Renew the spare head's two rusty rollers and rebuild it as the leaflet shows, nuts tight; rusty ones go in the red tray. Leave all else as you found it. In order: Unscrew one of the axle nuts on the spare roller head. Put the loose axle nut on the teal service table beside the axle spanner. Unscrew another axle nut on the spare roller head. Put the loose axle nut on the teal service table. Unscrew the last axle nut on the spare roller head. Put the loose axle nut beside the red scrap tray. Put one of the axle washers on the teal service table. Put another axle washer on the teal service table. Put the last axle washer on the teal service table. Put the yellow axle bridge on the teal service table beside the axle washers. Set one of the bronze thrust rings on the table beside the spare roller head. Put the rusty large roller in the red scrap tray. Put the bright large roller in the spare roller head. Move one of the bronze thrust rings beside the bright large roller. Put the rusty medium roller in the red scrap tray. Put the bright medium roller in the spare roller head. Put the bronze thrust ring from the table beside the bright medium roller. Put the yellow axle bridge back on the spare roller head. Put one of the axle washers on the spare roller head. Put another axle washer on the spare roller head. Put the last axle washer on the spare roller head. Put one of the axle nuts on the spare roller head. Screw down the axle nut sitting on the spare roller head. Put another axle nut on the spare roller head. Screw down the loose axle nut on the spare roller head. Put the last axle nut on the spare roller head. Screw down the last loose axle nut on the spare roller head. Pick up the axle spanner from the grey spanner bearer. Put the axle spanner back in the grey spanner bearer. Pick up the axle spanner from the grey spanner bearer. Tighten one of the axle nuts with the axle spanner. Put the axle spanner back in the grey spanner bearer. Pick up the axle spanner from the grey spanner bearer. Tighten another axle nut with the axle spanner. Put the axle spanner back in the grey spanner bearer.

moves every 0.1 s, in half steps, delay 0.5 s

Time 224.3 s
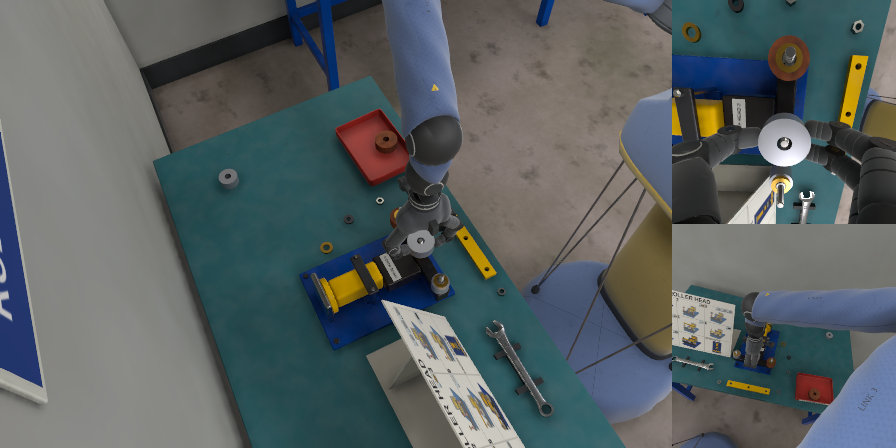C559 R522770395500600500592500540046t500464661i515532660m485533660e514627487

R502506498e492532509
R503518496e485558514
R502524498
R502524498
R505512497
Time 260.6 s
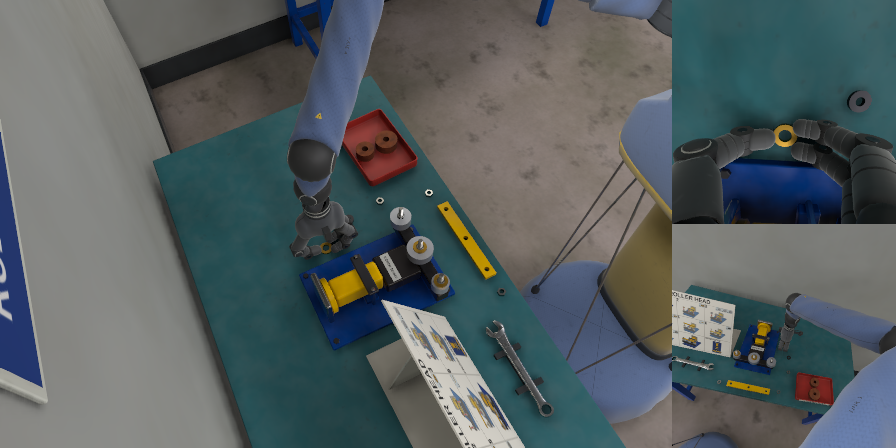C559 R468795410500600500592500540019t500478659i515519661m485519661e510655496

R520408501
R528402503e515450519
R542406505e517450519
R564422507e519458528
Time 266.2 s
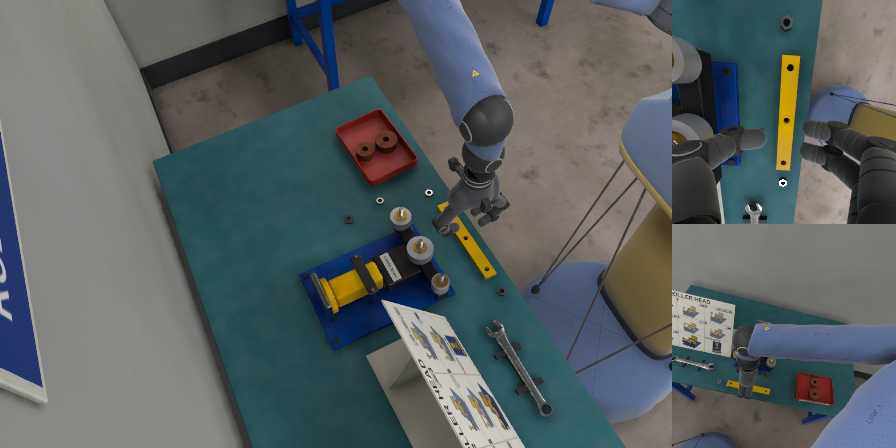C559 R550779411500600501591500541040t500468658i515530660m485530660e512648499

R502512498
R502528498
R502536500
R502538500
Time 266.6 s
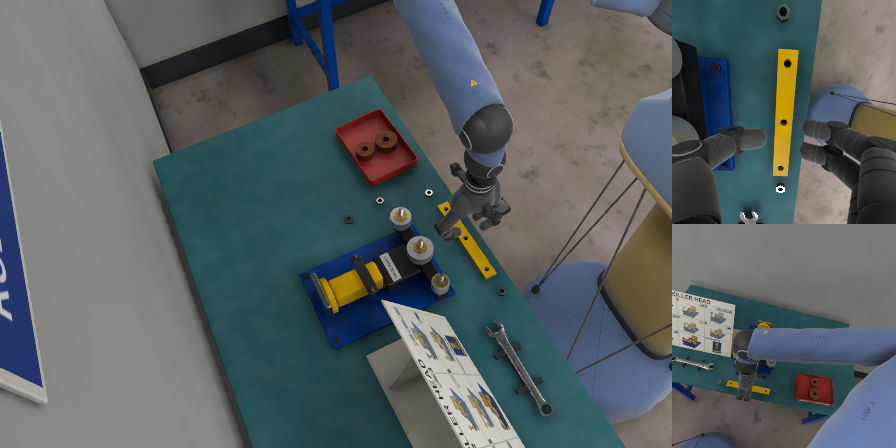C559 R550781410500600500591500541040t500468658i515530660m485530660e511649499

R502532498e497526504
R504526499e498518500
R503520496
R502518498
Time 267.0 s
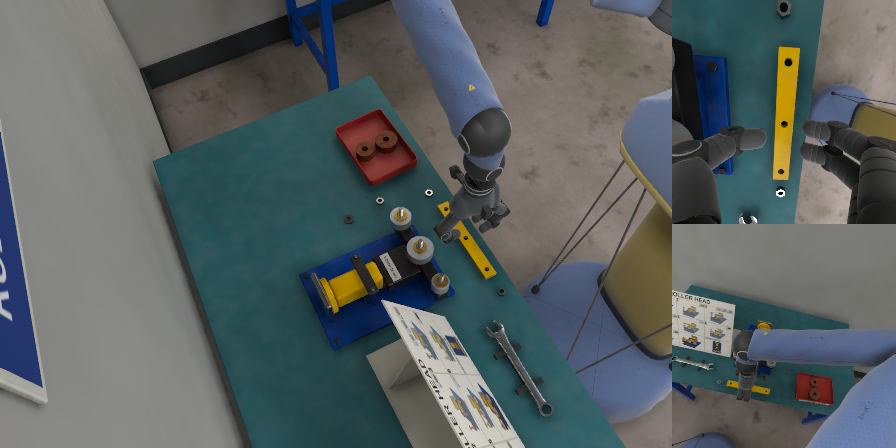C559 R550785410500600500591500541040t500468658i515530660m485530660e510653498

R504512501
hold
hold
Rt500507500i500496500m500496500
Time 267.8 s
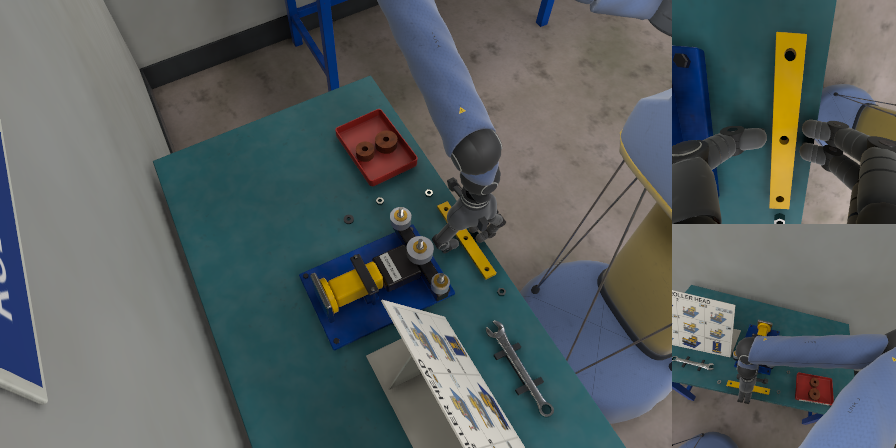C559 R550795411500600500591500541040t500468658i515530660m485530660e509659496

Rt500496500i500495500
Rt500498500i500501500m500501500
Rt500503499i500498499m500498499
Rt500507497i500496498m500496498
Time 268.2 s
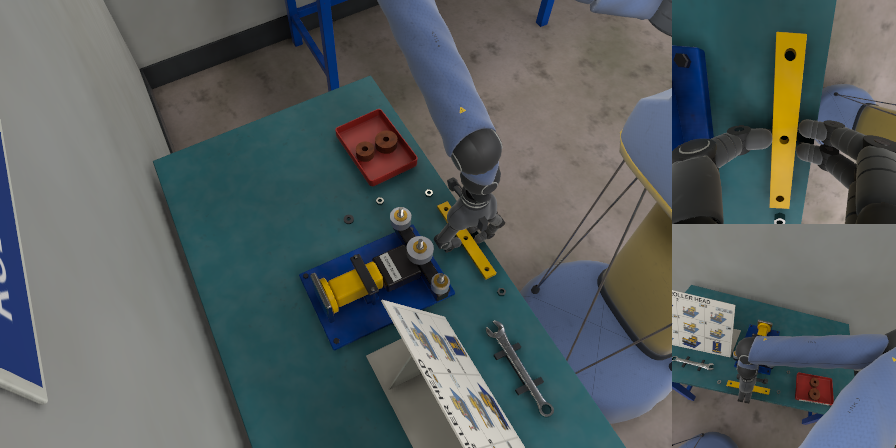C559 R550795411500600500591500541028t500475659i515525660m485525660e509659496

Rt500510496i500492497m500492497
hold
Rt500508497
Rt500508497m500493498
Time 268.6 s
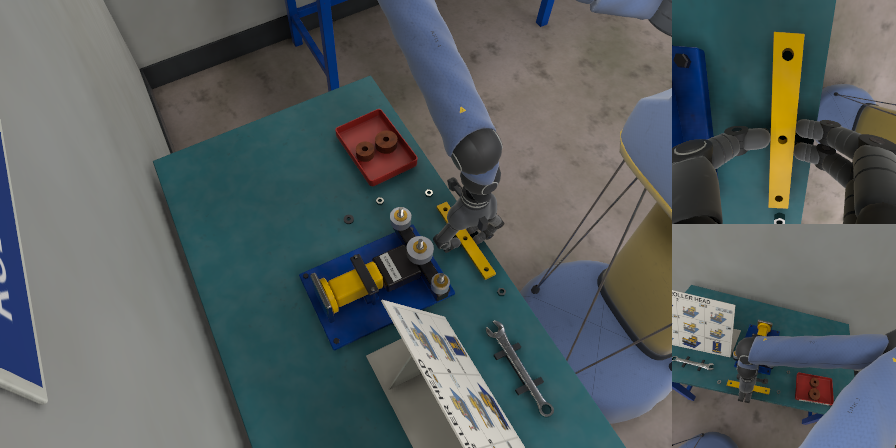C559 R550795411500600500591500541028t500473659i515523660m485523660e509659496

Ri500493498
hold
R502496498
R502486498
R502474498
R500462498
R499448496
R493432495e512452514
R491420492e515440519
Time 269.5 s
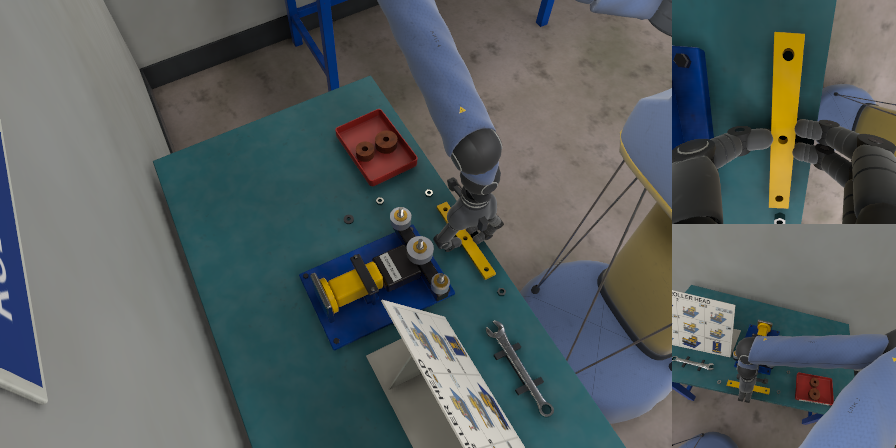C559 R550795411500600500591500541023t500476658i515521660m485521660e509659496

R491412492e519438522
R487412492e521442522
R473420483e517450517
R458434474e515458509
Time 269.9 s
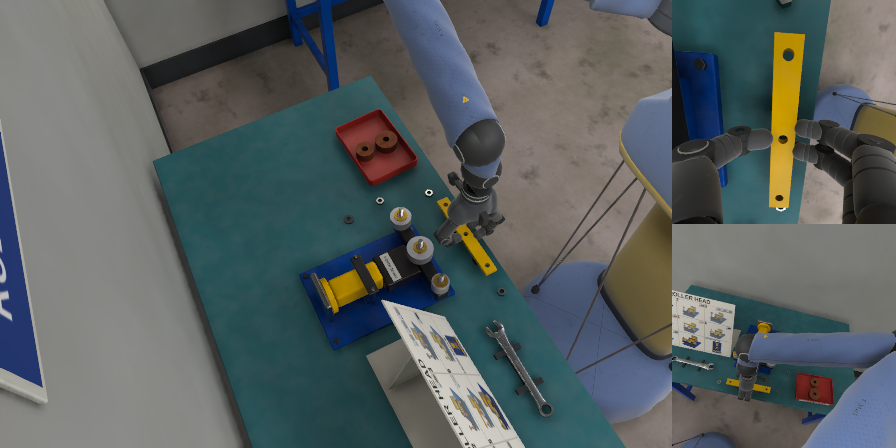C559 R549786410500600500591500541023t500476659i515521660m485521660e511651498

R441456467e509472497
R432478462e500492488
R428490459e495502483
R434496462e494506479
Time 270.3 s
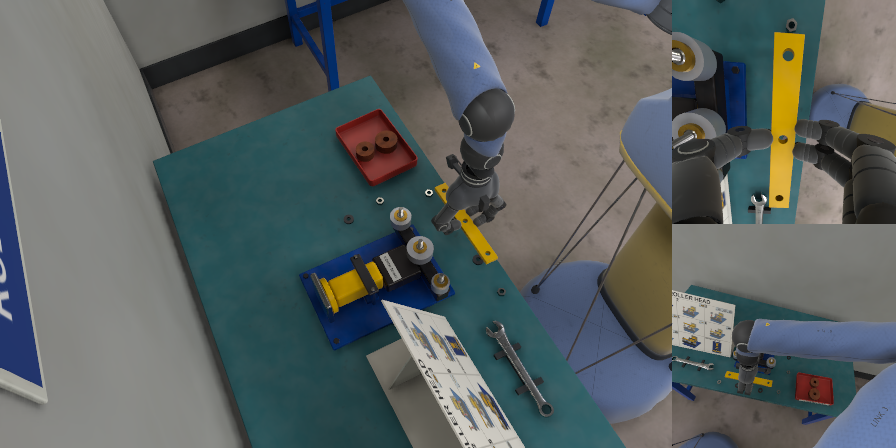C559 R546768408500600500591500541023t500476659i515521660m485521660e514638501

R449502469e493510481
R467504478e496506487
R486500489e498506498
R498496498
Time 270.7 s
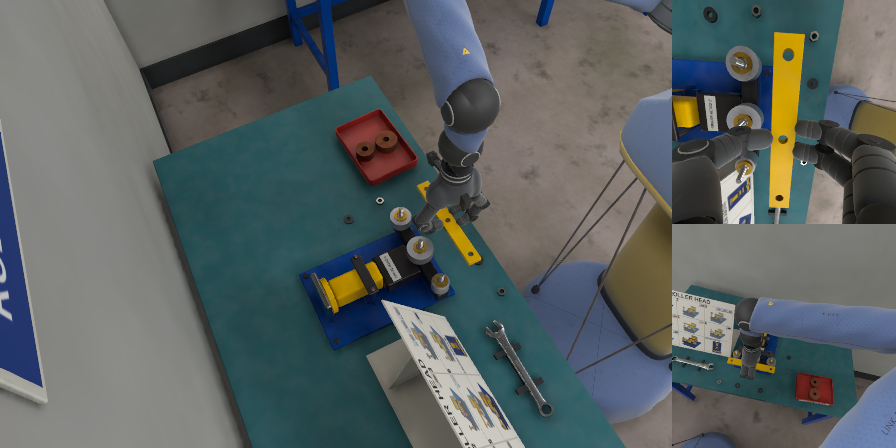C559 R532760401501600500591499541023t500476659i515521660m485521660e515634498

hold
hold
R504502499499502504500
R504510499499502506500
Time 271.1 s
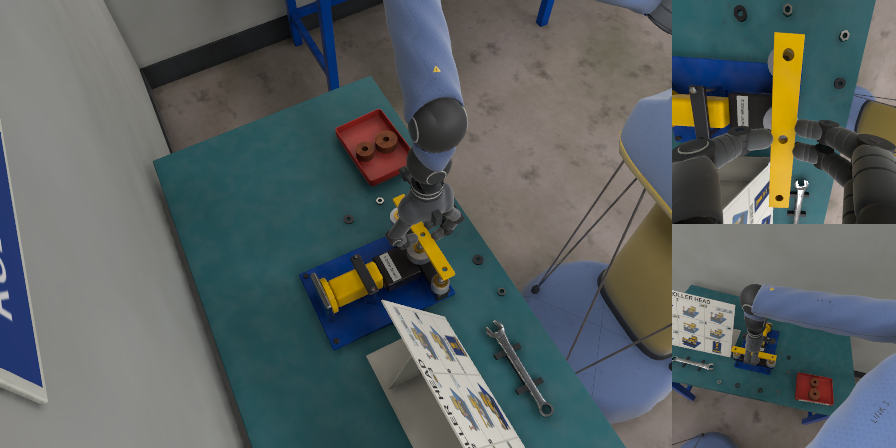C559 R522762395501600500591499541023t500476659i515521660m485521660e514635494

R504510499
R504508499500500502500
R504506499
R504504501
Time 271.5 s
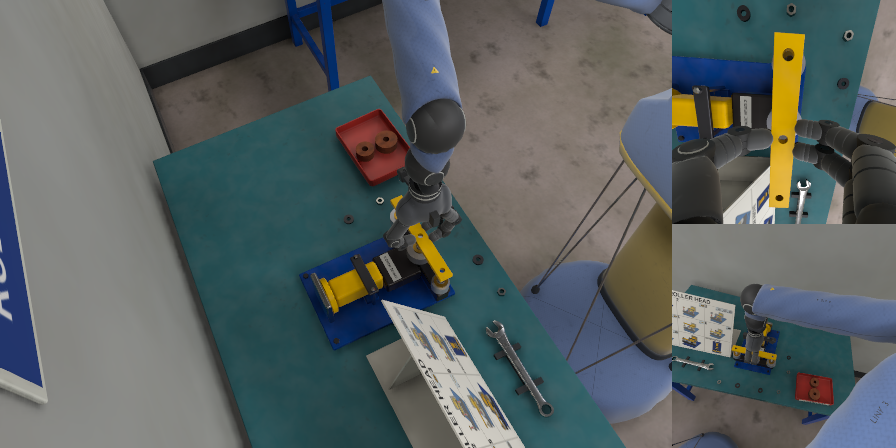C559 R522762396500600500591500541023t500476659i515521660m485521660e513635495

hold
hold
R502502498
hold
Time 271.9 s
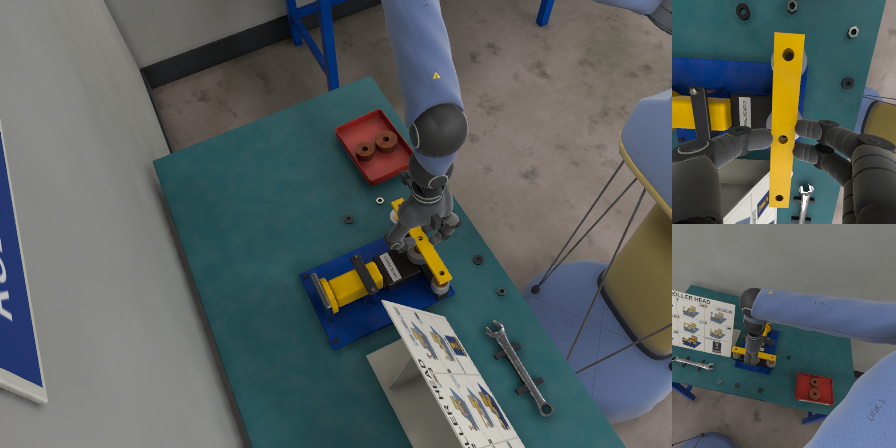C559 R522765395498600499592502540023t500476658i515521660m485521660e513637494

hold
R504502499
hold
hold
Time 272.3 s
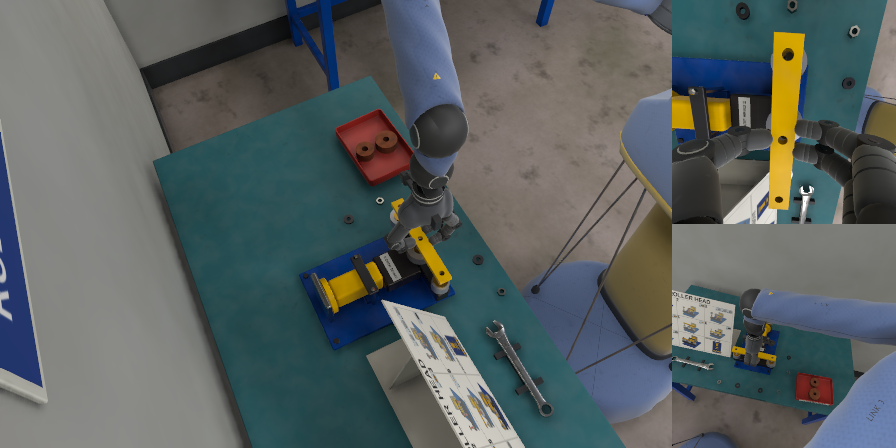C559 R522765395498600499592503540023t500475658i515521660m485521659e513637494

R506502501
hold
hold
hold
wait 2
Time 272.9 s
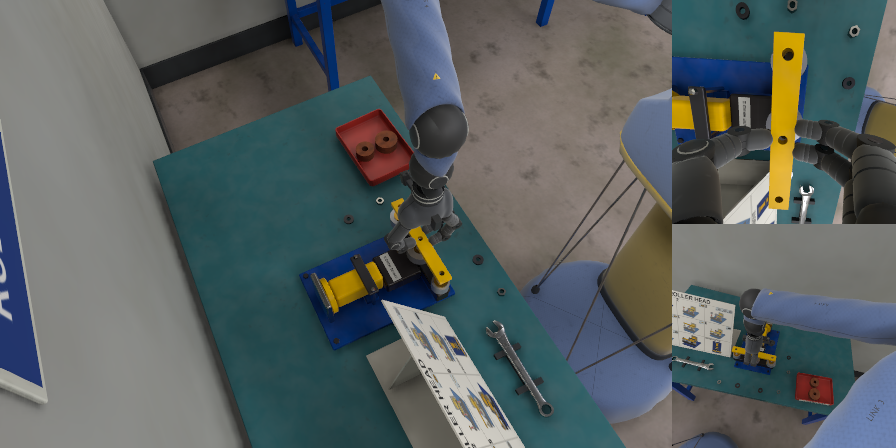C559 R522765395498600499592503540023t500475658i515520660m485521659e513637494

hold
R502506498
R500516498
R502518498
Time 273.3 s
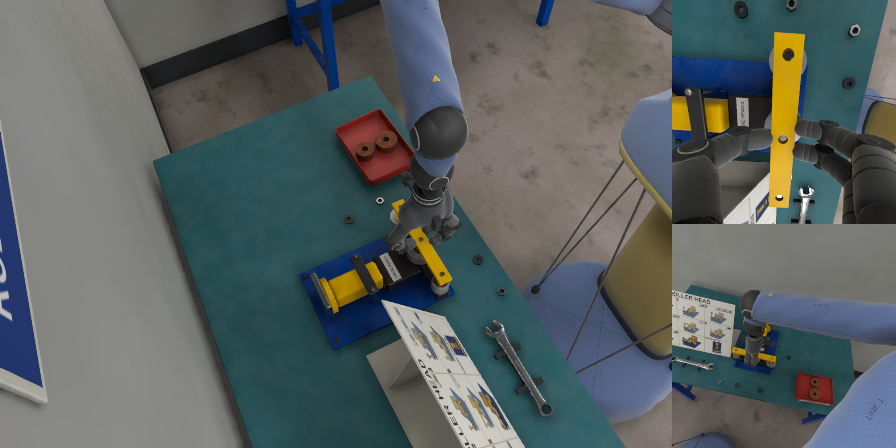C559 R522766396498600499592502540023t500476659i515521660m485521660e513638494

R502516498
R502508498
hold
hold
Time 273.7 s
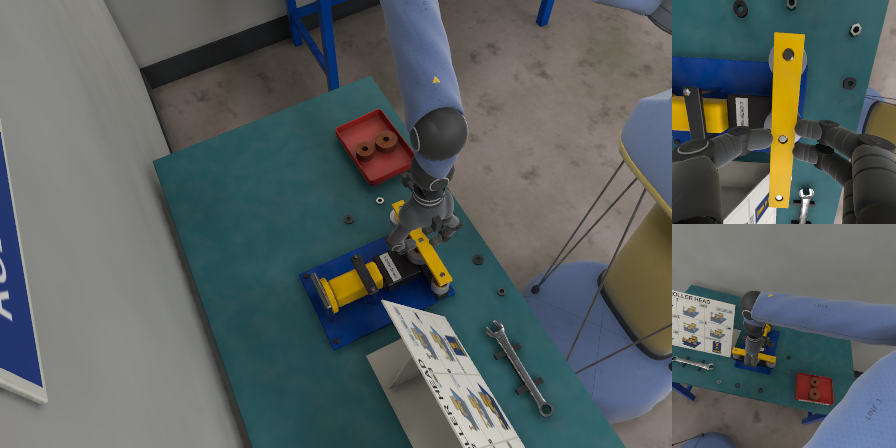C559 R522768396498600500592502540023t500476659i515521660m485521660e512639494

R502496498t500506497i500495497m500495497
R502496498t500502499i500498499m500498499
R502494498t500499500i500501500m500501500
R502492498t500498500i500502500m500502500
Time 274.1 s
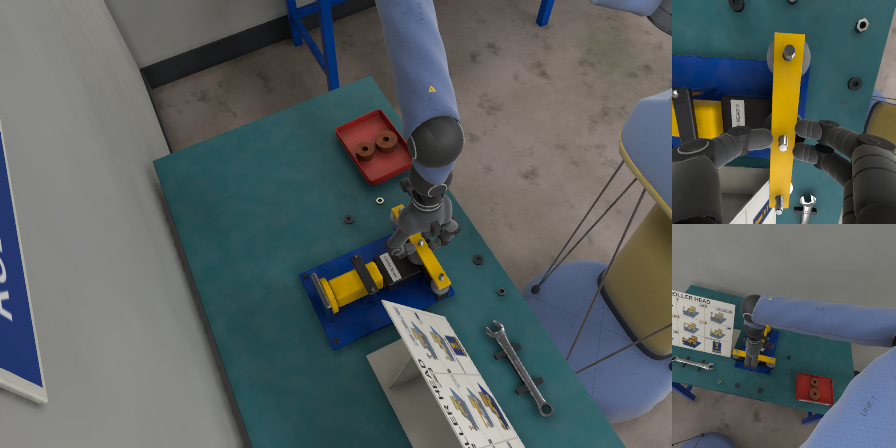C559 R522771396497600499592503540023t500476659i515521660m485521660e512641493

Rt500497500i500503500m500503500
Rt500496500i500504500m500504500
Rt500494500i500508500m500507500
Ri500506500
hold
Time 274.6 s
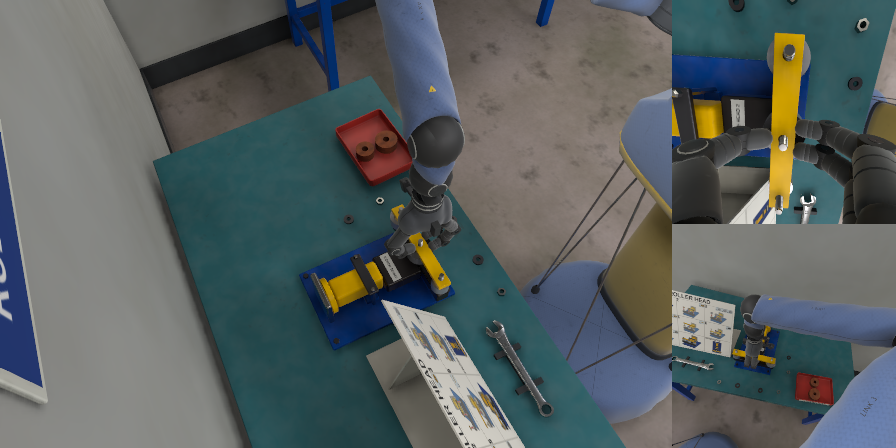C559 R522771396497600499592503540026t500474659i515522661m485522660e512641493

Rt500499500
R504496499t500504500i500499500m500499500
R504484499t500507499i500497499m500497499e503490507
R502470498t500504500m500496500e506480509
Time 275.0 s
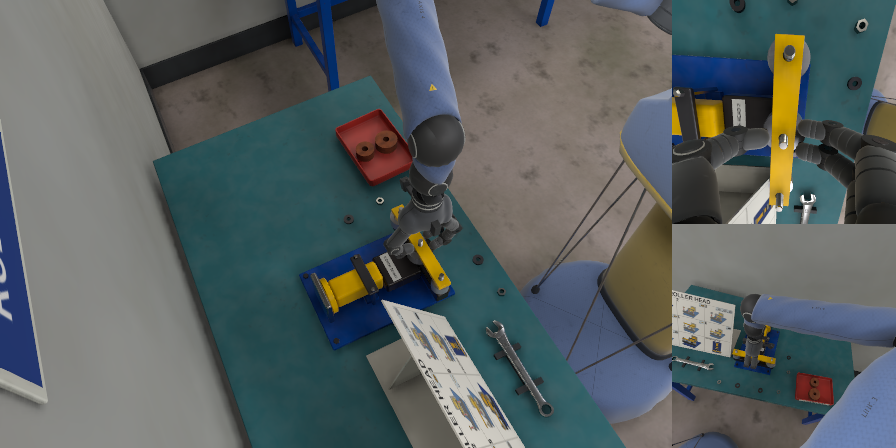C559 R522771396497600499592503540036t500469659i515528661m485528660e512641493

R502460498t500502499i500497499m500498499e508478512
R506458499t500499500i500498500m500499500e508482514
R520460500t500501499i500498499m500498499e508478512
R541468499t500498500i500500501m500500501
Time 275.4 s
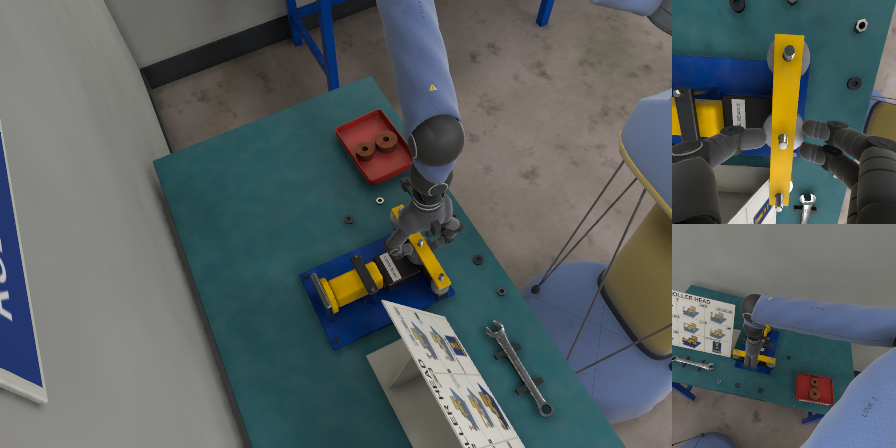C559 R522770396498600499592503540036t500471659i515529661m485529660e512640493

R567476498t500499500
R586486497t500499501i500500501
R596502499e494496475
R594516498
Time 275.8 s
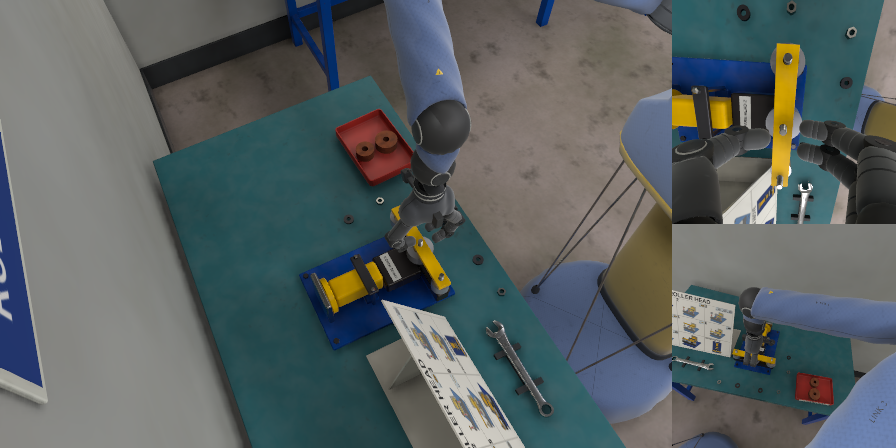C559 R524761396497600499592503540032t500472658i515526660m485527660e514634495

R580538498500500498500
R563564497501500496500
R545578498e477566472
R529580499501500496500e481566480
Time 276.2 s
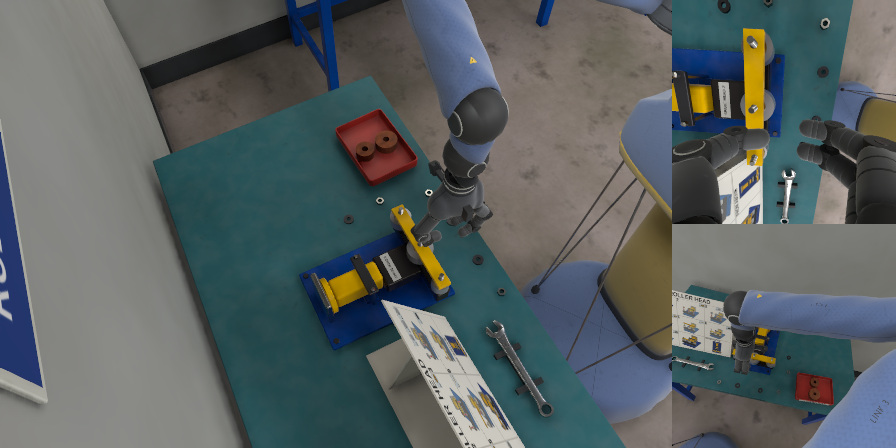C559 R541759395497600499592503540033t500472659i515527661m485527661e513632490

R518566499e488558490
R514548500e493544495
R508522499
R504504499
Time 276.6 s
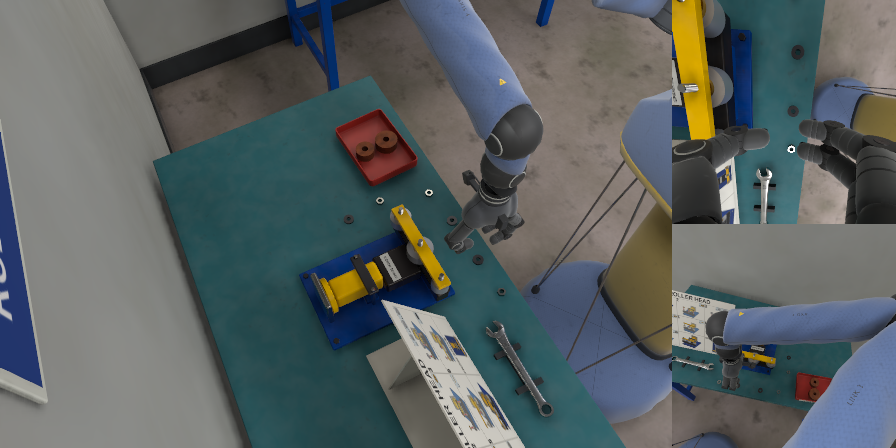C559 R554772395498600500592502540033t500472659i515526660m485527661e509641480

hold
hold
R497512504500500498500t500501499i500499499m500499499
R495528507t500503499i500497499m500497499
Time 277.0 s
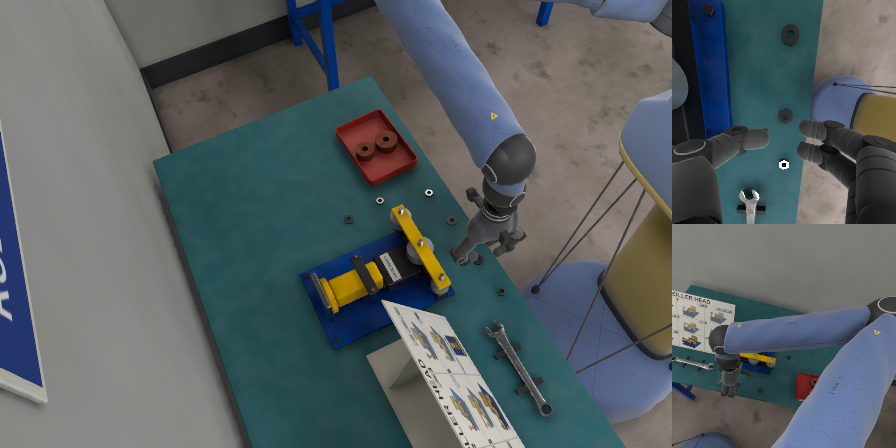C559 R557783395499600500592501540033t500472659i515526660m485527661e507650476

R494538509t500504500i500496500m500496500
R497540508t500501500i500499500m500499500
R499532504t500502499i500498499m500498499
R502522500t500499500i500499500m500499500
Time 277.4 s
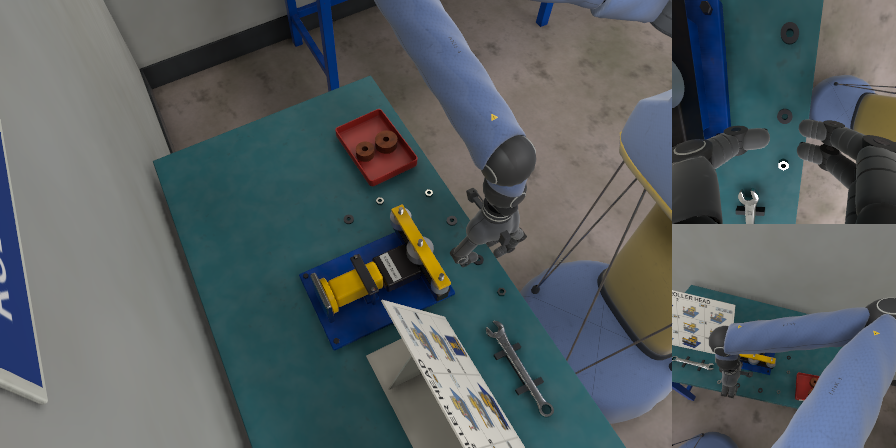C559 R557785395500600500592500540033t500472659i515526660m485527661e507651477

R502510498t500501500i500498500m500498500
R504502499t500502501
Rt500501500
Rt500502500i500497500m500497500
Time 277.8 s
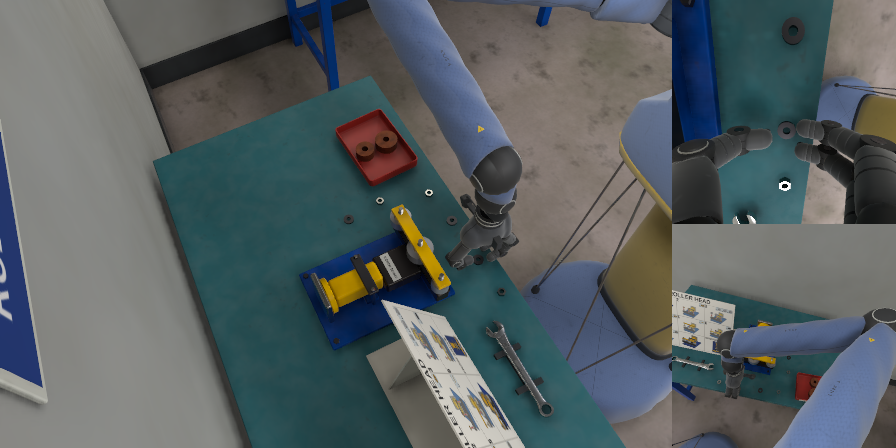C559 R555793397501600500592499540027t500475658i515524660m485524660e506659479

Rt500504500i500495500m500495500
hold
Rt500504500i500495500m500495500
Rt500503500i500495500m500495500
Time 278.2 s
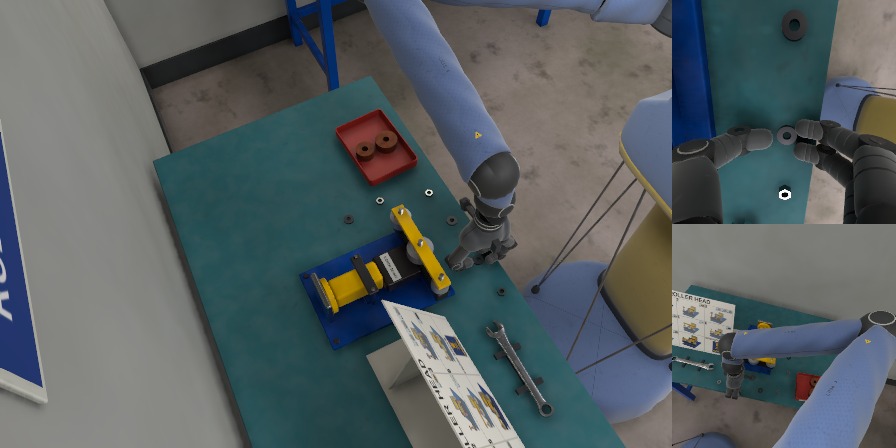C559 R555795397500600500592500540024t500476658i515522660m485522660e506660479

Rt500503500i500495500m500495500
Rt500499500i500495500m500501500
Ri500495500m500501500
Ri500494499
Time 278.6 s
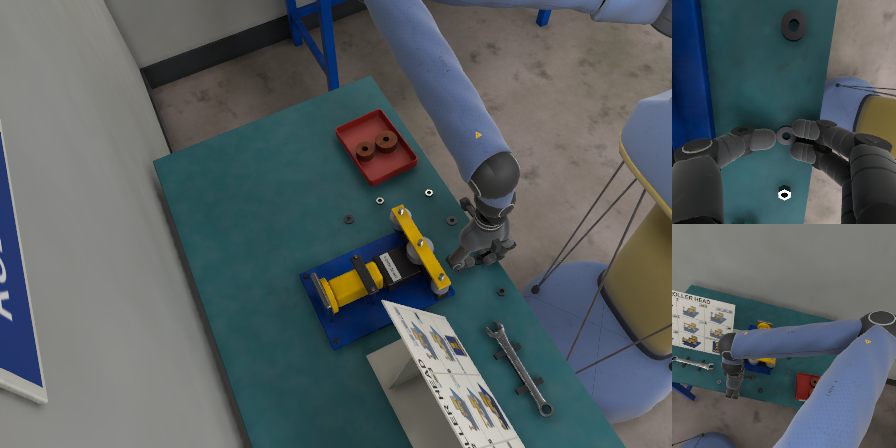C559 R555795397500600500592500540015t500480658i515517660m485518660e506660479

Ri500495500
Rt500502499i500500499m500498499
Rt500505499i500499499m500496499
Rt500505498
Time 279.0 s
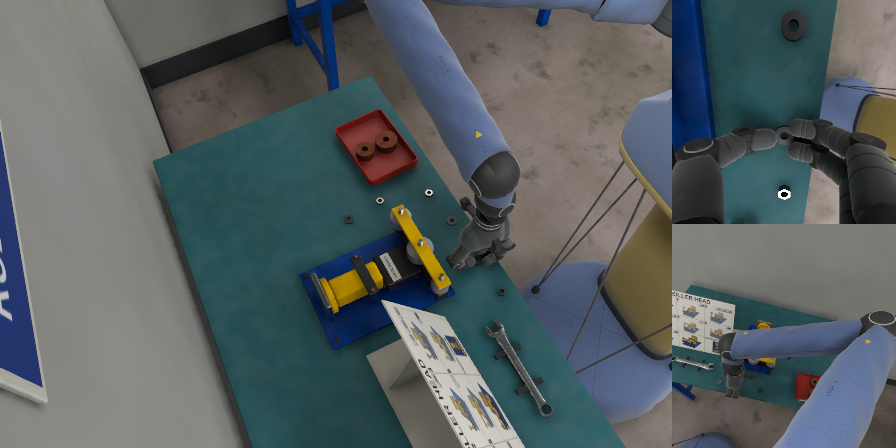C559 R555795397500600500592500540012t500480659i515512660m485517660e506660479

Rm500496498
hold
hold
R502486500m500495498
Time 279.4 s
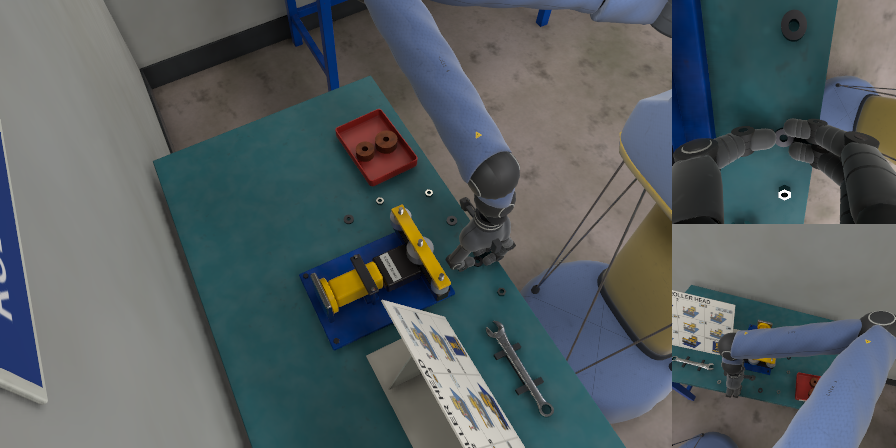C559 R555795397500600500592500540011t500480659i515509660m485517661e506660479

R502474498e503476509
R499460496
R495446493
R494426491
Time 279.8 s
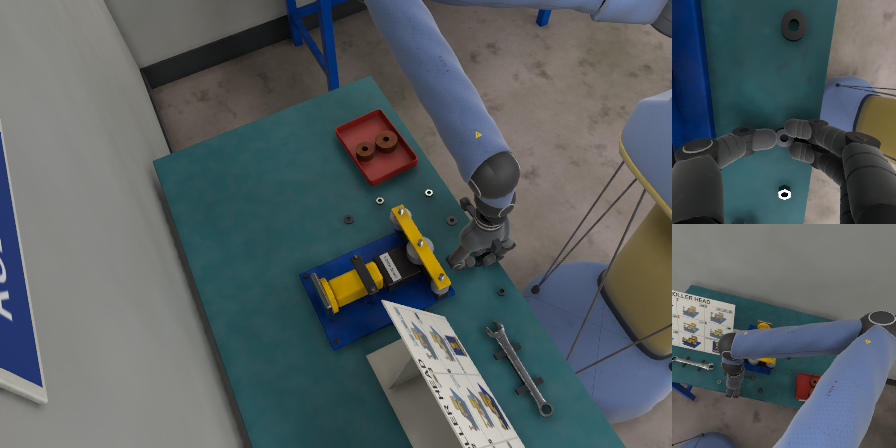C559 R555795397500600500592500540011t500480659i515510660m485517661e506660479

R490408488e515430519
R483400483502512500500t500505498i500498499m500494497e518422515
R476404475502530500500e518430513
R467426468500556500500e512458512
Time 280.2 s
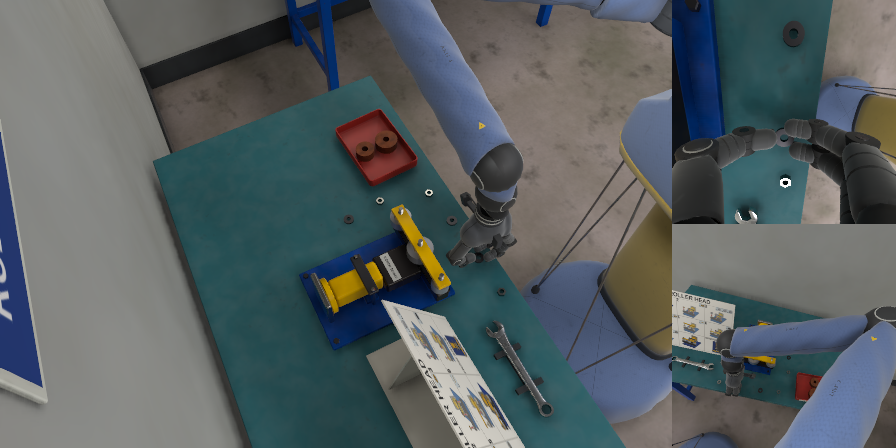C559 R555787397500600500592500540011t500480659i515510660m485517661e507653480

R460452462500582500500t500505497e506480501
R458476460502592498500e500494488
R460488461500594500500e496508487
R462494461500594502500e494514487
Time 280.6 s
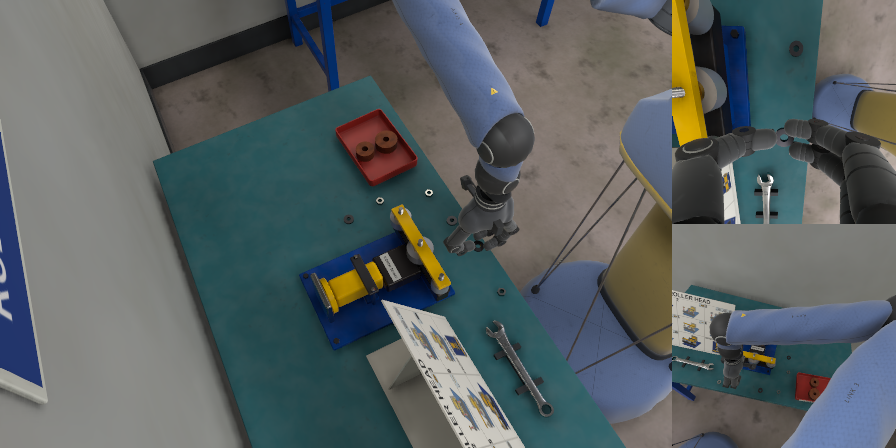C559 R551766393500600500595500530011t500480659i515509660m485517661e511637482

R462498463500594500500e495514485
R460500461500592500500e498500479
R460500461500584502500e501484470
R464506463500554502500e501488472
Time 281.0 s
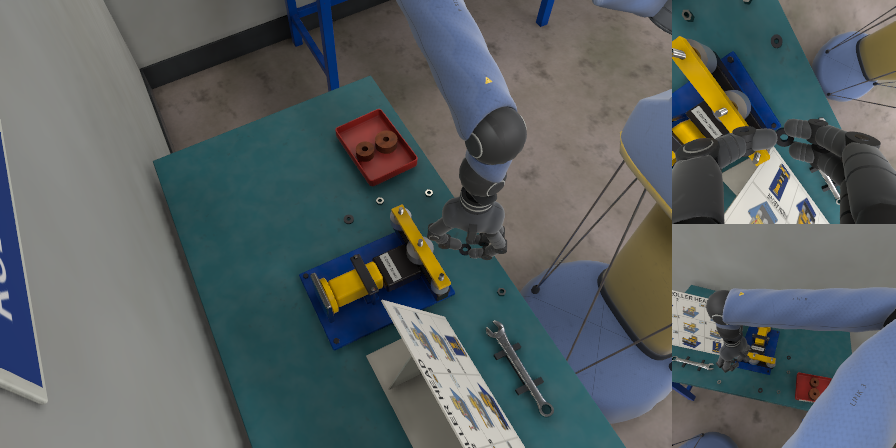C559 R541759385500600500593500464011t500480659i515509660m485517661e511634480

R469508468500520502500
R483504483500504500500
hold
R502498500498500502500
